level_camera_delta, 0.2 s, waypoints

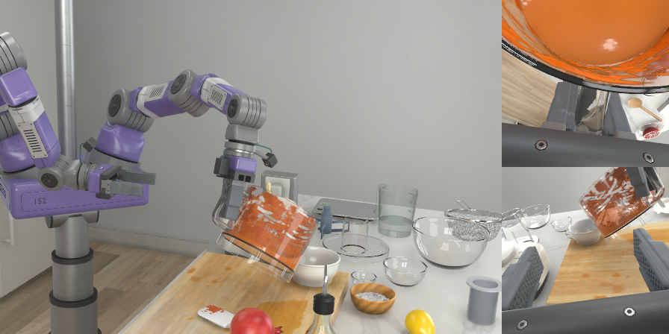R -237 442 1554, 99 5 -15, -15 0 -99, 94. L -29 451 1385, -14 95 -26, 43 -18 -88, 19. Camera 696, 1 24 97, 100 -4 0

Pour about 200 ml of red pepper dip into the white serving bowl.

R498500501 L500497501500500497481
